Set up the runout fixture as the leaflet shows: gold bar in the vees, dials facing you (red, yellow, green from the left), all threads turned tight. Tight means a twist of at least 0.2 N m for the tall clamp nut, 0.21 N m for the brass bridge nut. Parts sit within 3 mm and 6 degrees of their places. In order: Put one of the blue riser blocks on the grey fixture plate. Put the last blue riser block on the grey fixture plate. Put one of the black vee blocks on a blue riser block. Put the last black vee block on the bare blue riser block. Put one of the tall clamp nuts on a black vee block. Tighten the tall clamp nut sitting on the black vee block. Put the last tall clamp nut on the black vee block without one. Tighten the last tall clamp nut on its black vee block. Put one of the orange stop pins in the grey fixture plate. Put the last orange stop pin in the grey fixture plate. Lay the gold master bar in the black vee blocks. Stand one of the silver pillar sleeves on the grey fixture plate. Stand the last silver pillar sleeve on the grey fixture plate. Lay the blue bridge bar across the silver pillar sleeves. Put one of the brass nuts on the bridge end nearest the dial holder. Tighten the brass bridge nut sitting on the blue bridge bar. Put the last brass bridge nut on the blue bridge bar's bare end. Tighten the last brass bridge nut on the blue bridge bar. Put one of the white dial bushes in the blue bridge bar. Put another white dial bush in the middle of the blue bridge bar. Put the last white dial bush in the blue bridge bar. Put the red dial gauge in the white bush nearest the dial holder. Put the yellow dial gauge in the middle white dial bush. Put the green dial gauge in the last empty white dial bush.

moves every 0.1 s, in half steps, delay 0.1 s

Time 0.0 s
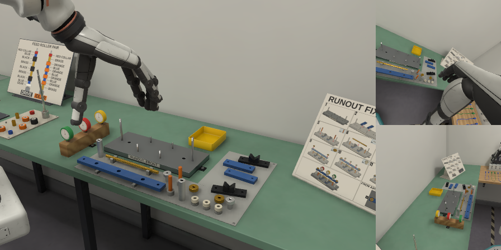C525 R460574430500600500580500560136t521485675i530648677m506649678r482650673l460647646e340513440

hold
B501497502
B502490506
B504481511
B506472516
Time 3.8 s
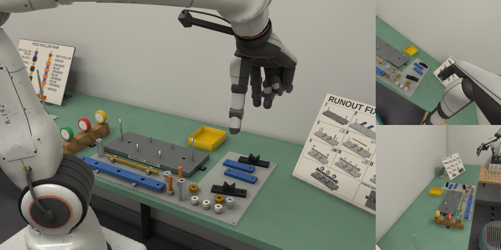C525 R535574425499600500551500586136t521485675i533644678m509647678r486557595l470556585e420513385

R508498555500528500500t500506501i500496500m500495500
R508500570500534500500m500497500
R508500575501536497500
R509498579501536497500
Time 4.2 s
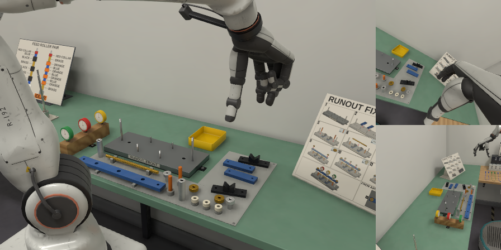C525 R537575438498600499568502573125t522493677i533638678m509639678r486557594l469556585e420513381

R509496579503536497500m500499500
R511498578503536497500
R509498579501536497500t500502501i500496501m500496500r500500499l501500499
R510498580501536497500t500501500i500499500m500499500r500499500l501500500
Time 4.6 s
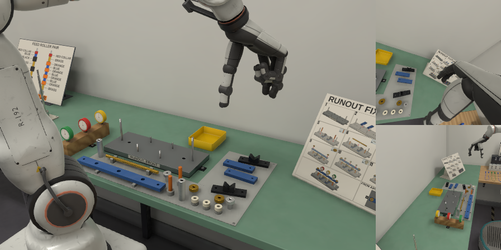C525 R539574455498600499586502551124t521493677i533638678m509638678r486557594l469556585e426512378

R509498579503536497500t500504500i500499500m500499500r500500499
R509500579501536497500t500511501i500496500m500496500r500501497l500500497
R511502578502536499500t500519502i500491501m500491500r500500496l501500496
R511508578502536499500t500497499i500502500m500502500r500500501l500500501
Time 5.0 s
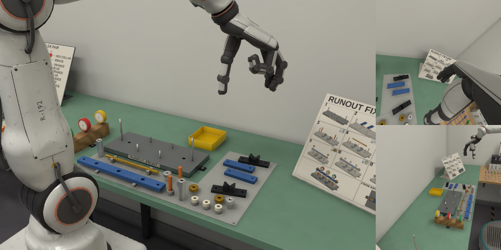C525 R541574472499600500597501525110t521502678i533633679m509633678r486557592l470556583e437511383

R511516576500536500500m500506500
R509522577500536500500i500506499m500507500
R509532577500536500500r500500501
R510542574500536500500
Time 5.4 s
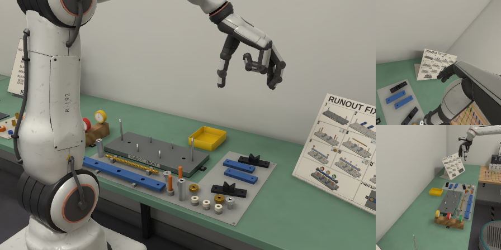C525 R543577487499600500600501500119t521497677i533637678m509637678r486557593l469556584e449512398

R511556576500536500500
R510566574500534500500
R509580568500532500500
R507588558502528499500
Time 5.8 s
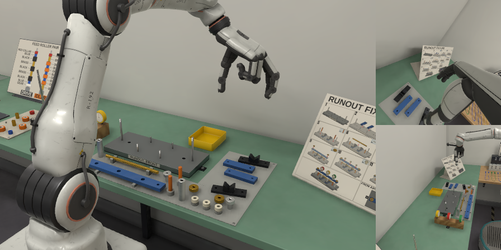C525 R545591506499600499595500469120t521496677i533637678m509638678r486557594l469556585e460519419

R505594548503524501500
R505596537503518501500
R505592526502512499500
R503584516500508500500
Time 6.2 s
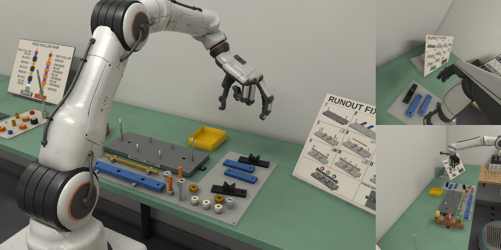C525 R546613517499600500588501453120t521496677i533637678m509638678r486557594l469556585e467530436

R501566506
R501550502502500499500
R499524498
hold
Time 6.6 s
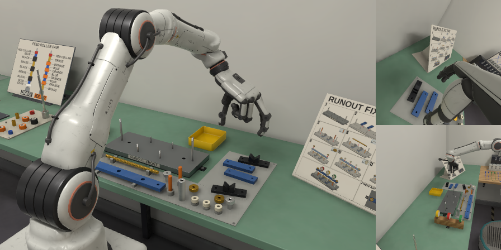C525 R547627519499600500587500450120t521496677i533637678m509638678r486557594l469556585e470536441

hold
hold
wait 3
R498496496
hold
